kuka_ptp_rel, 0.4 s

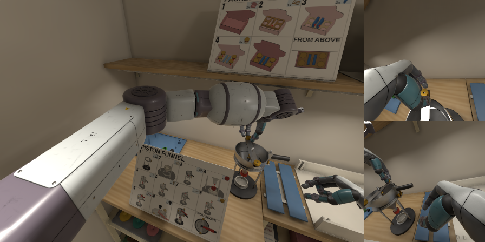R joints 58 100 -80 119 17 1 125, 518 -446 175, 27 71 -65, 93 -36 0, 10, tips 21 37 153, 23 80 154, 8 54 93. L joints 101 -3 -93 75 55 -92 97, 730 -263 267, -1 -1 -100, -95 -31 1, 24, tips 22 -35 153, 30 -80 155, 6 -80 154. Torso joints 553. Base. Camera 139 9 696, 85 9 -52, 10 -99 0

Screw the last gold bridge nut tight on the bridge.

R: PTP_REL {A1 0.04, A2 0.00, A3 -0.06, A4 -0.05, A5 0.00, A6 0.07, A7 0.00}
R: GRIP(10.1)
L: PTP_REL {A1 0.00, A2 -0.11, A3 0.02, A4 -0.15, A5 -0.01, A6 -0.01, A7 -0.06}
L: GRIP(15.8)
L: SET_thumb({thumb_x 0.5, thumb_y -4.7, thumb_z 0.3})
L: SET_index({index_x 0.0, index_y 5.1, index_z 0.0})
L: SET_middle({middle_x 0.0, middle_y 5.1, middle_z 0.0})
